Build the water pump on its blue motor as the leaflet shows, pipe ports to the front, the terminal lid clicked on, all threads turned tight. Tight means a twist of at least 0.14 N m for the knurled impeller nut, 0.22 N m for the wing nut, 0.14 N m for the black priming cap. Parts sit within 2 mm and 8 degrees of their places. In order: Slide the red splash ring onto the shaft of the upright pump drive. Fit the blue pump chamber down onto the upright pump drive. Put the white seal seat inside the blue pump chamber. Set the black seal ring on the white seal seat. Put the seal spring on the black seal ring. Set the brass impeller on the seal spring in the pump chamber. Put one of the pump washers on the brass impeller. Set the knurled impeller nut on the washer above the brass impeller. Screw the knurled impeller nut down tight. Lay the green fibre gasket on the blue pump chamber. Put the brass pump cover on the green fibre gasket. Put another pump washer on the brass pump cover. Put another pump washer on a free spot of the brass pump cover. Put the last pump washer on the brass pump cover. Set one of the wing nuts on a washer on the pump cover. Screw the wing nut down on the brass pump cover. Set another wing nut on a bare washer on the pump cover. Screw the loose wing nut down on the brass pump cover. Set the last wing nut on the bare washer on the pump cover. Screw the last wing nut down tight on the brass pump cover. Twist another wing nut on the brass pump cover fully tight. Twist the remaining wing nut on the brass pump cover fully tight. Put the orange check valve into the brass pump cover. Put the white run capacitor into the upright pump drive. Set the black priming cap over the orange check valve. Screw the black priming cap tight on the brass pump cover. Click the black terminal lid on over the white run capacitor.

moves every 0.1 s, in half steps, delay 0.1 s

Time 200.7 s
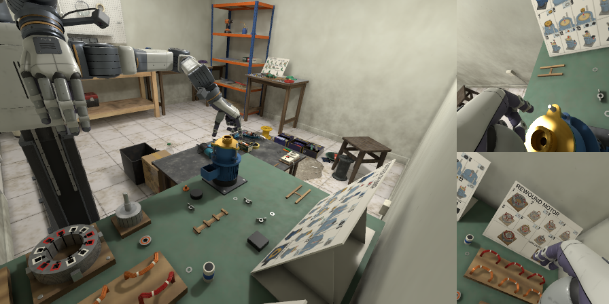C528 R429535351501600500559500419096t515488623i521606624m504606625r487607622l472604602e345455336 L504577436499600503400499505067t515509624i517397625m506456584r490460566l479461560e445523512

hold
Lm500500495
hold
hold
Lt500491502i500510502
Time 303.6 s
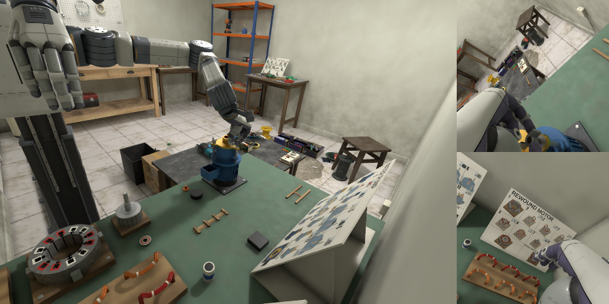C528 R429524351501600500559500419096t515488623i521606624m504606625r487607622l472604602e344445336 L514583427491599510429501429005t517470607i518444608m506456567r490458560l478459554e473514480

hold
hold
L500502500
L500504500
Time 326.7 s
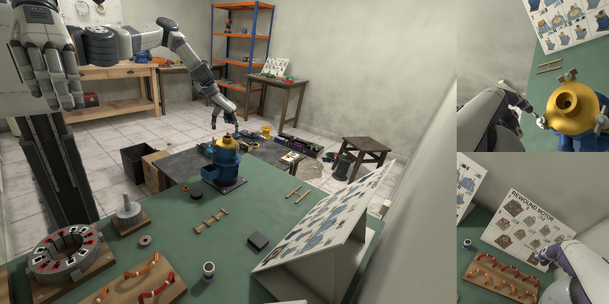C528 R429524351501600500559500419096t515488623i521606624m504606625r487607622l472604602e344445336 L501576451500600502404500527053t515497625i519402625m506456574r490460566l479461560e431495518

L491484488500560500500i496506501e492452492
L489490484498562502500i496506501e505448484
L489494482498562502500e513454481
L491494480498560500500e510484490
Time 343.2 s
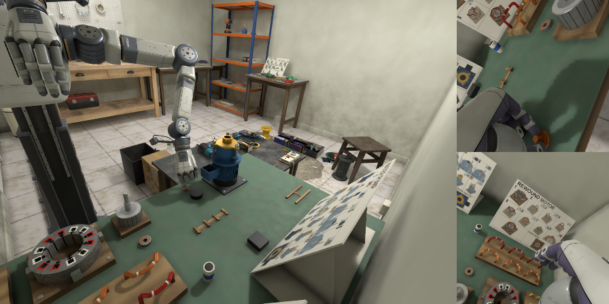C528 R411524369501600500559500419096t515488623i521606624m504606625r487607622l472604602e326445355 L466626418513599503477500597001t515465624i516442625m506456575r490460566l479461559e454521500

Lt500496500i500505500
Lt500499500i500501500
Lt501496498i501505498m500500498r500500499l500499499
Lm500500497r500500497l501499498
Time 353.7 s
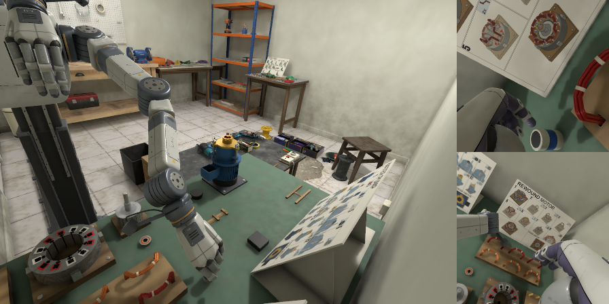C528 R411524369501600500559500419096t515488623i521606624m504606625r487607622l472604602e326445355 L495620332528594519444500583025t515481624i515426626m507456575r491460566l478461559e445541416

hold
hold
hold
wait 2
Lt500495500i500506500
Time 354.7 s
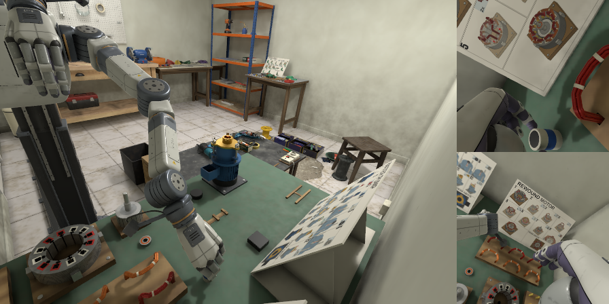C528 R411524369501600500559500419096t515488623i521606624m504606625r487607622l472604602e326445355 L495620332528594519445500583016t515475624i515433626m507456575r491460566l478461559e445542416

Lt500496500i501507500
Lt500498500i501505499
Lt501493498i501508497m500500498r500500498l500499499
Lt501488497i502512496m500500497r500500497l501500497
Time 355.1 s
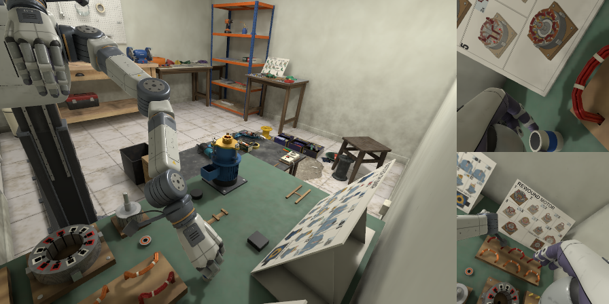C528 R411524369501600500559500419096t515488623i521606624m504606625r487607622l472604602e326445355 L495620332528594519445500583014t515475625i515437626m507456574r491460566l478461559e445542416

Lt501487497l501499497
Lt501487497m500500497r500500497
Li501512497m500500497r500500497l501500498
Lm500500497l500500498
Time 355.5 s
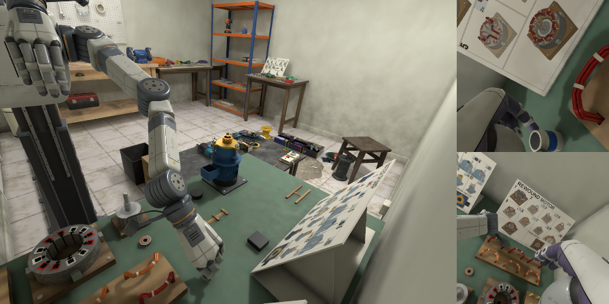C528 R411524369501600500559500419096t515488623i521606624m504606625r487607622l472604602e326445355 L495620332528594519445500583013t515474624i516437626m507456570r491460562l479460556e445542416

Lm500500497r499500497l500500498
hold
L500496498i502512496m500500497r500500497l500499498
L494482496
L488462498m500500497r500499498l500499498
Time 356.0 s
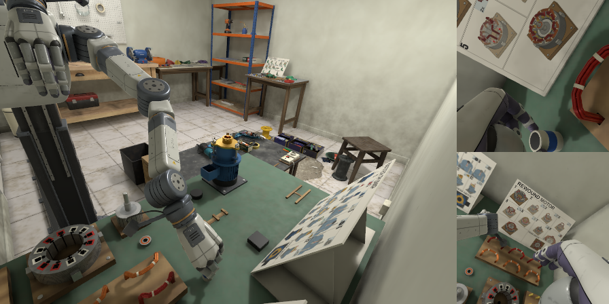C528 R411524369501600500559500419096t515488623i521606624m504606625r487607622l472604602e326445355 L495620332528594519445500583013t515474624i515437626m507456567r490460559l479460553e445541416

L485442513
L485432533m500500497l500499499
L483430561m500499498r500499499l500499499
L484436585e556458600
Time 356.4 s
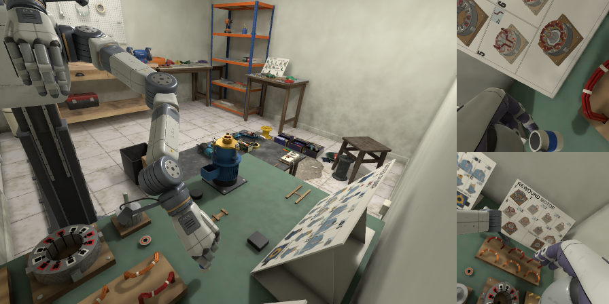C528 R411524369501600500559500419096t515488623i521606624m504606625r487607622l472604602e326445355 L492609335529594519445500583013t515474624i515437626m507456563r490459557l478459552e454535427

L490446602e549458610
L491456608r499499499
L493464612
L495468612502498502500
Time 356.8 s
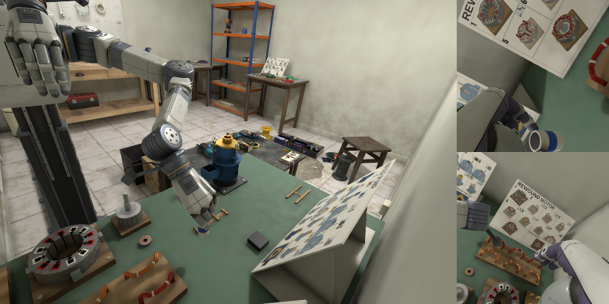C528 R411524369501600500559500419096t515488623i521606624m504606625r487607622l472604602e326445355 L489598355529594518445501583014t515474624i515437626m507455563r490458556l478458551e462528449

L497474616
L497476616
L497480618
L499482616
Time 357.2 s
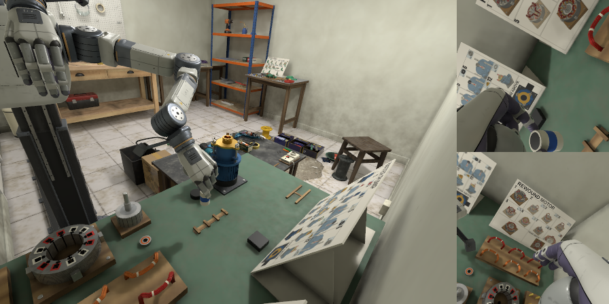C528 R411524369501600500559500419096t515488623i521606624m504606625r487607622l472604602e326445355 L489593377528594519444500583014t515474624i515437626m507455563r490458556l478458551e463524471

L499486618
L499488616
L499492614
L500496606500498500500
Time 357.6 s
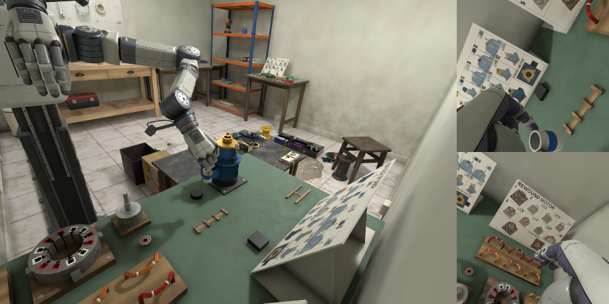C528 R411524369501600500559500419096t515488623i521606624m504606625r487607622l472604602e326445355 L489590399528594519444500583014t515474624i515437626m507455563r490458556l478458551e458518492

L500502596
L501508580
L502518554
L501524530
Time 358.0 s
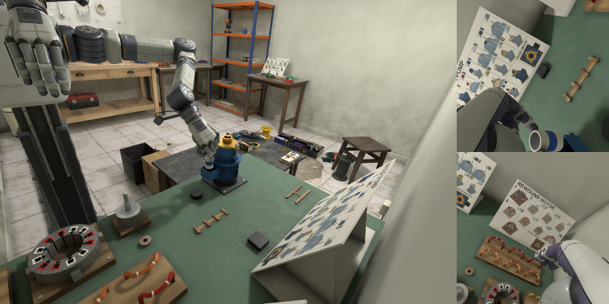C528 R411524369501600500559500419096t515488623i521606624m504606625r487607622l472604602e326445355 L489591417528594519443500582014t515474624i515437626m507455563r490458556l478458551e451513505

L499520512
hold
hold
hold
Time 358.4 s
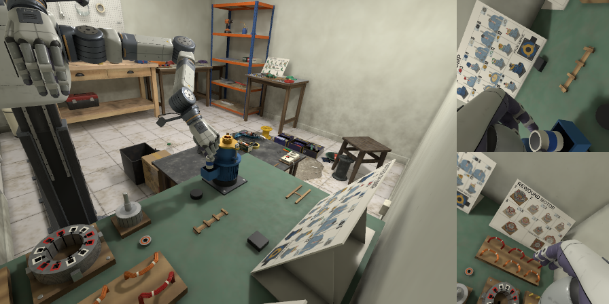C528 R411524369501600500559500419096t515488623i521606624m504606625r487607622l472604602e326445355 L489594420528594519443500582014t515474624i515437626m507455563r490458556l478458551e451513506

L500498500
hold
L500500500
L500504500
L500508500
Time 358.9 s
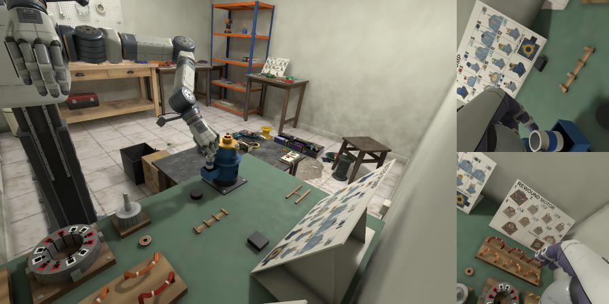C528 R411524369501600500559500419096t515488623i521606624m504606625r487607622l472604602e326445355 L489594420528594519443500582014t515474624i515437626m507455563r490458556l478458551e451513505

L500510500t502488497r500499500
L500512500
L500512500
L498516500
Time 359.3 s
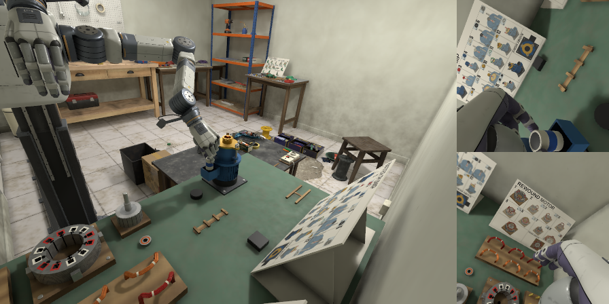C528 R411524369501600500559500419096t515488623i521606624m504606625r487607622l472604602e326445355 L489596420528594519443500582014t516474624i515437626m507455563r490457556l478458551e452514505

L498518500
L498520498
L502516498
L500512500
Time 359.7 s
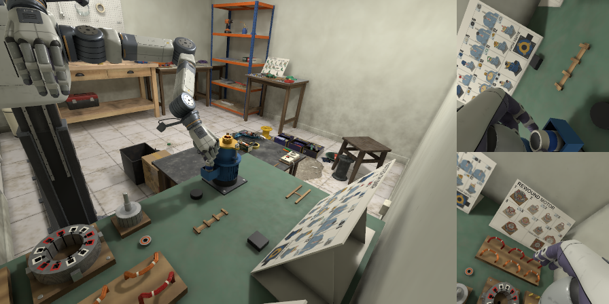C528 R411524369501600500559500419096t515488623i521606624m504606625r487607622l472604602e326445355 L488599420528594519443500582014t516475624i515437626m507455563r490457556l478458551e452515503

L500510502
L500508500
L500506500
hold
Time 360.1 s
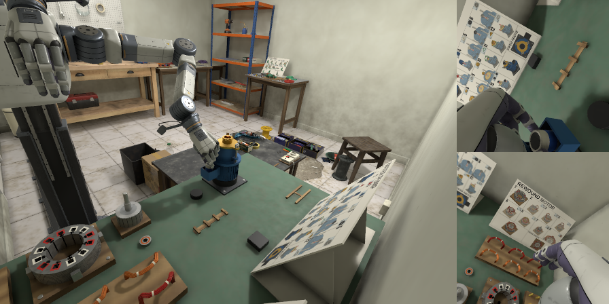C528 R411524369501600500559500419096t515488623i521606624m504606625r487607622l472604602e326445355 L489601420528594519443500582014t516475624i515437626m507455563r490457556l478458551e453515503

hold
L500500500
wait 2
Lt500494499i501506499
Lt501500500i500501500
Lt500502500i500498500
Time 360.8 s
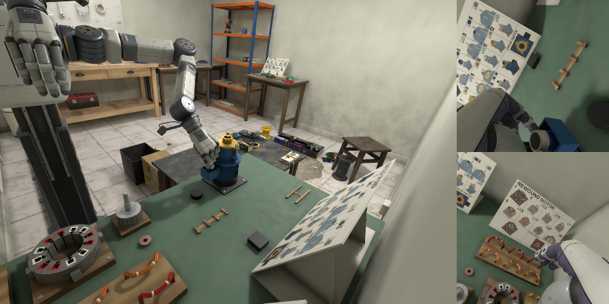C528 R411524369501600500559500419096t515488623i521606624m504606625r487607622l472604602e326445355 L489602420528594519443500582014t516475624i515436626m507455563r490457556l478458551e453515503

Lt500504500i500496500
Lt499507500i500490500m500500502r500501502l500501501
Lt499505500m500502506r500501504l501502505
Lt499501500i500495499m500502507l500501503
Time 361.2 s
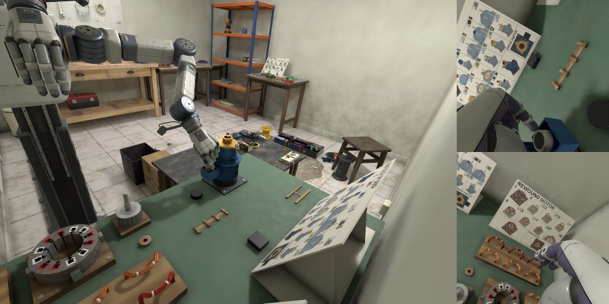C528 R411524369501600500559500419096t515488623i521606624m504606625r487607622l472604602e326445355 L489602420528594519443500582023t516480624i515429626m507455564r490458557l478459552e453515503

Lm499501508r500501506l501501505
Lt500498500i500501500m499500506l500501504
Lr500501505
Lt500499500r500500502l500501502
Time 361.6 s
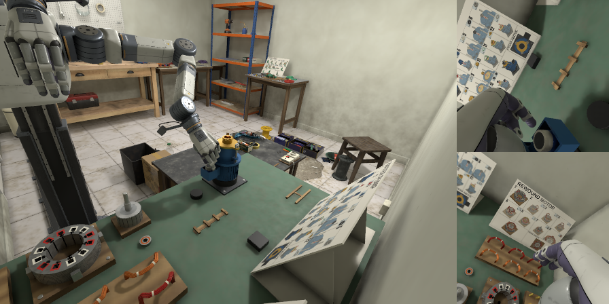C528 R411524369501600500559500419096t515488623i521606624m504606625r487607622l472604602e326445355 L489602420528594519443500582023t515480624i515427625m506457573r490459564l478461558e453515503

Lr500500502
Ll501500501
L498498500t500505500i500495500
L492482494500502502500t500510500i500490500
L483470487t500510500
L463482470498508504500
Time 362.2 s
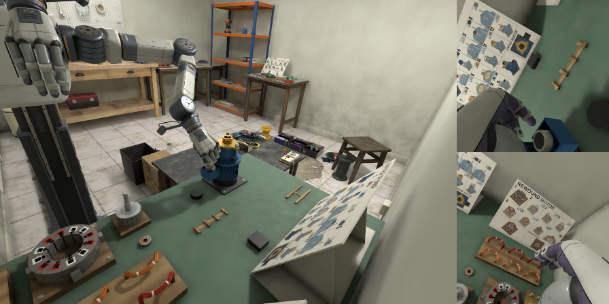C528 R411524369501600500559500419096t515488623i521606624m504606625r487607622l472604602e326445355 L488600419528594519444500583032t515485625i515420626m506457574r490459566l479461559e452515503

L446514458496512504500
L442552452496518506500e520522463
L452580458496518508500e522528451
L473588471498518508500e518530457
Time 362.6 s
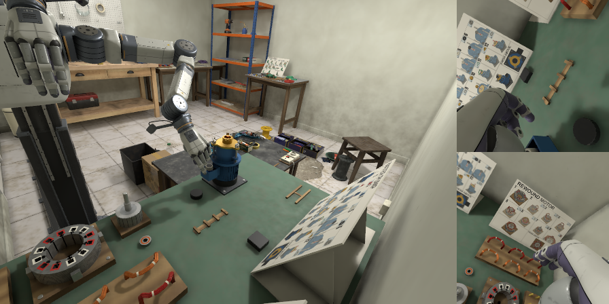C528 R411524369501600500559500419096t515488623i521606624m504606625r487607622l472604602e326445355 L478604411526595515451500587038t515490624i515417626m506457574r490459566l479461559e455518497

L489584488498514506500e511530466
L502568500498510504500
L506548502498506502500
L506526502
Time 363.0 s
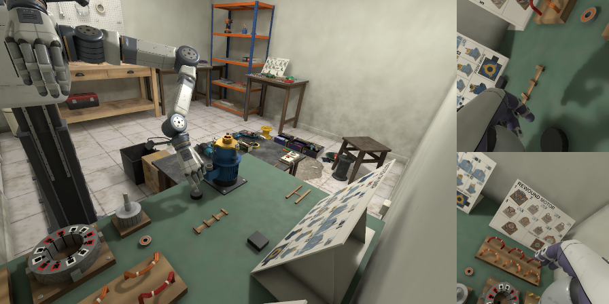C528 R411524369501600500559500419096t515488623i521606624m504606625r487607622l472604602e326445355 L476619408524597511459500591038t515490624i515417626m506457574r490459566l479461559e457523492

hold
hold
L500500500
hold
L500508502
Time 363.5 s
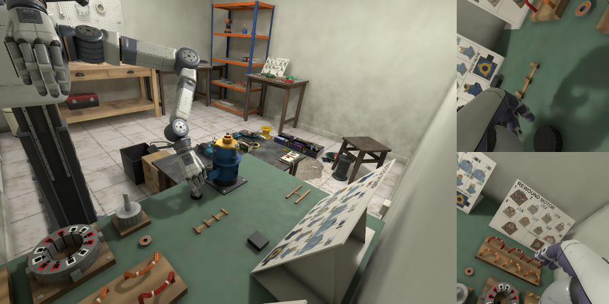C528 R411524369501600500559500419096t515488623i521606624m504606625r487607622l472604602e326445355 L476622409524597511460500592038t515490624i515417626m506457574r490459566l479461559e457524492

L502522504
L504530504
L504524502
L502512500
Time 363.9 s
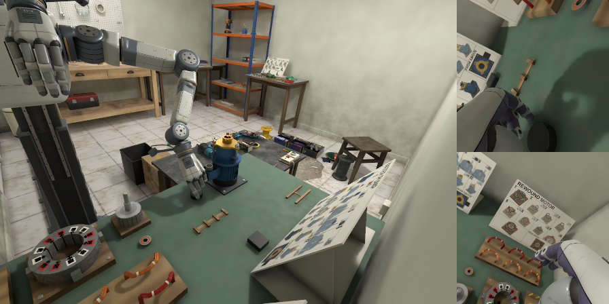C528 R411524369501600500559500419096t515488623i521606624m504606625r487607622l472604602e326445355 L477626409524597511460500592038t515490624i515417626m506457574r490459566l479461559e457526490

hold
hold
hold
Lt500493500i500504500
hold
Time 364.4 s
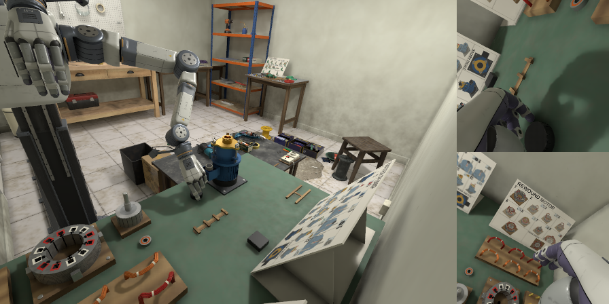C528 R411524369501600500559500419096t515488623i521606624m504606625r487607622l472604602e326445355 L477626409524597511460500592036t515489624i515418626m506457574r490459566l479461559e457526490

Li500504500
Lt500496500i500505500
Lt500497500i500505500
Lt500497500i500506500
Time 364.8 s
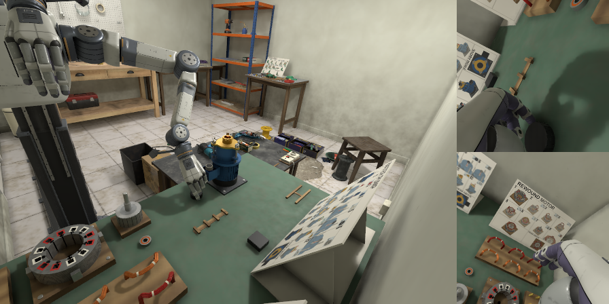C528 R411524369501600500559500419096t515488623i521606624m504606625r487607622l472604602e326445355 L477626409524597511460500592027t515482625i515423626m506457574r490459566l479461559e457526490

Lt500500499i500502500
Lt501492498i501509498m500500499r500500499l500500499
Lt501484497i501516496m500500497r500500497l500500497
Lt501479496i502520495l501500497
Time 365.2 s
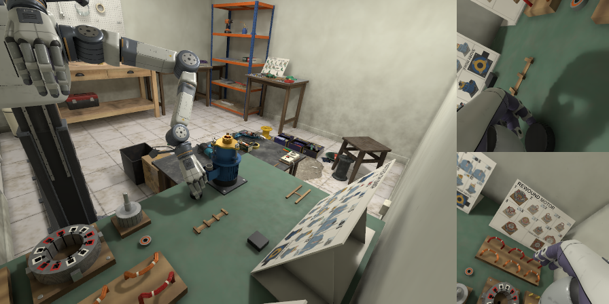C528 R411524369501600500559500419096t515488623i521606624m504606625r487607622l472604602e326445355 L477626409524597511460500592025t515482624i515426625m506457573r490459565l479461558e457526490

Li502518496m500500497r500500497
Lt501479496i502519496m500500497r500500497l501499498
Lm500500497l500500498
Lm500500497r500500497l500500498
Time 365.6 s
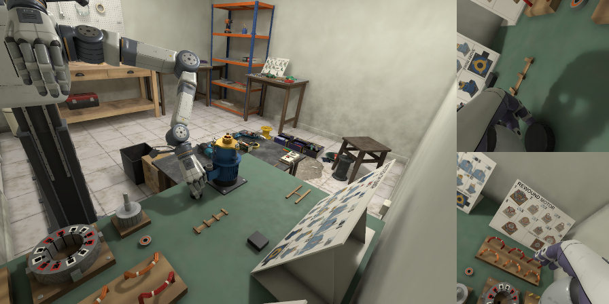C528 R411524369501600500559500419096t515488623i521606624m504606625r487607622l472604602e326445355 L477626409524597511460500592024t515481624i515426625m506456569r490459561l479460555e457526490

Lm500500497l500500498
L500498500i503520495m500500497r500499497l500499498
L496482498500498500500
L492460496500496500500m500499497r500499498l500499498
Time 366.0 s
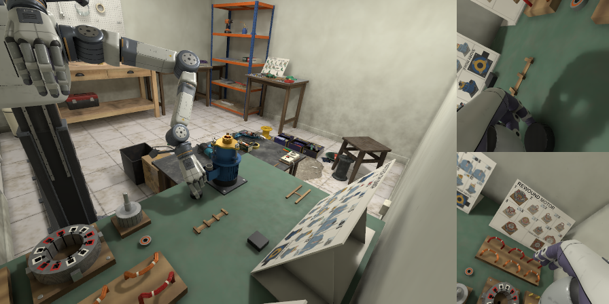C528 R411524369501600500559500419096t515488623i521606624m504606625r487607622l472604602e326445355 L477625409524597511459500591024t515480624i515426625m506456565r490459558l479460553e457526490

L490436494500488500500
L494418494500480500500r500499498l500499499
L506402496500474500500
L520394499500470500500
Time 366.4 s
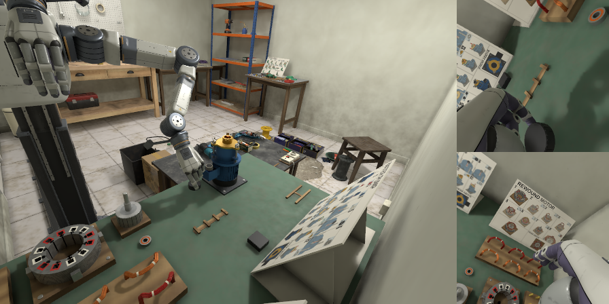C528 R411524369501600500559500419096t515488623i521606624m504606625r487607622l472604602e326445355 L476610408522597513449500586025t515481624i515426625m506455563r490458556l478459551e456521494

L534394507500468500500
L543398516500470500500
L555402526500470500500
L561410535502470500500
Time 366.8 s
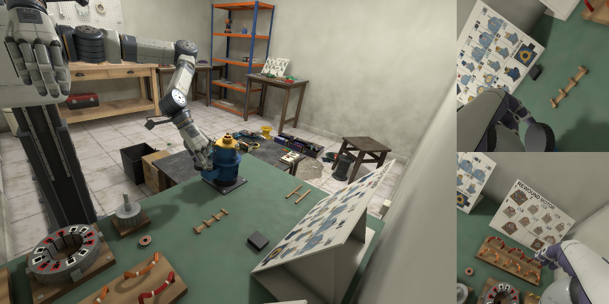C528 R411524369501600500559500419096t515488623i521606624m504606625r487607622l472604602e326445355 L483590411519597517432501574025t515481624i515426625m506455563r490458556l478459551e454515500

L566418547502468500500
L566424555500468500500
L563436565500470500500
L559448573500470500500
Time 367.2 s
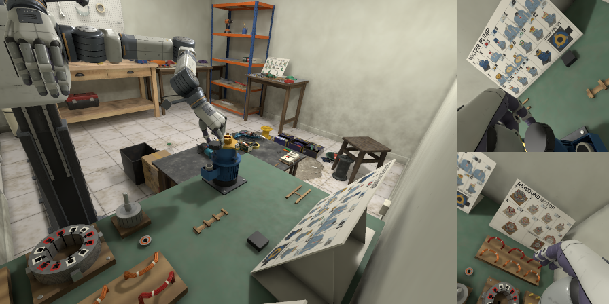C528 R411524369501600500559500419096t515488623i521606624m504606625r487607622l472604602e326445355 L496575422515597521418500558025t515481624i515426625m506455563r490458556l478459551e451511506

L549466572502474500500
L539480566500478500500
L524502545500486500500
L513516529500490500500
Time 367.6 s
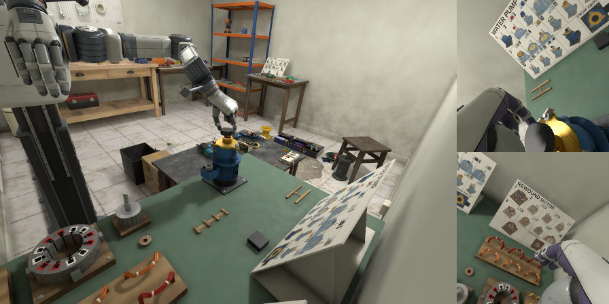C528 R411524369501600500559500419096t515488623i521606624m504606625r487607622l472604602e326445355 L504570434511597523411500545025t515481624i515426625m506455563r490458556l478459551e447509511

L503518512
hold
hold
hold
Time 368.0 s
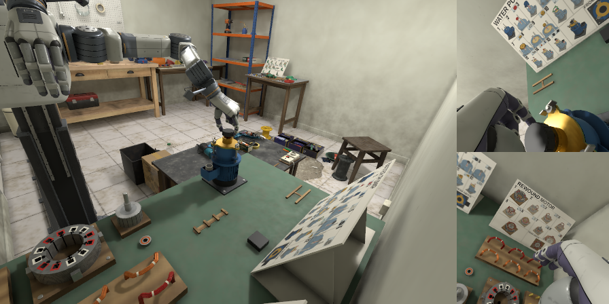C528 R411524369501600500559500419096t515488623i521606624m504606625r487607622l472604602e326445355 L504573436511597523410500543025t515481624i515426625m506455563r490458556l478459551e447509512

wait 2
L498500498500500498500
L498500496
L498502496
L498506498
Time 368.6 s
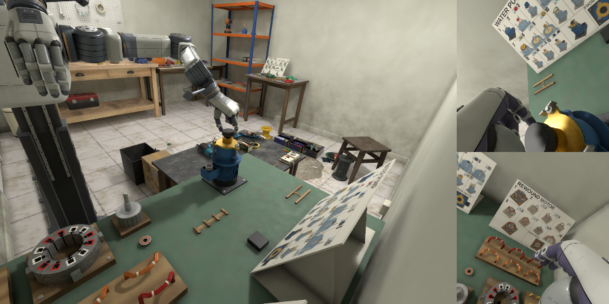C528 R411524369501600500559500419096t515488623i521606624m504606625r487607622l472604602e326445355 L504573435512597523410501543025t515481624i515426625m506455563r490458556l478459551e447509511

L500508500
L500510500
L500510500
L500510500
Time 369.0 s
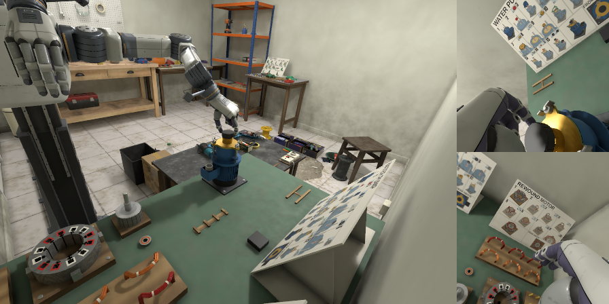C528 R411524369501600500559500419096t515488623i521606624m504606625r487607622l472604602e326445355 L504575435512597523410500543025t515481624i515426625m506455563r490458556l478459551e447509511

L500508500
L500508500
hold
Lt501480495i502519496r499499500
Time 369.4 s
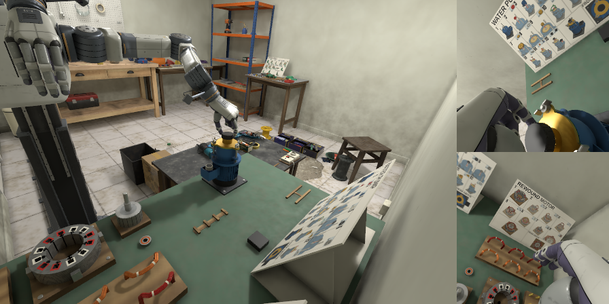C528 R411524369501600500559500419096t515488623i521606624m504606625r487607622l472604602e326445355 L504576435512597523410500543023t515479624i515427625m506455563r490458556l478459551e448509511

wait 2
Lt501490498i501511498
Lt501500500i500501500r501500500
Lt500502500i500499500
Lt500503500i500497500
Lt500506500i500494499m500501503r500501502l500501501
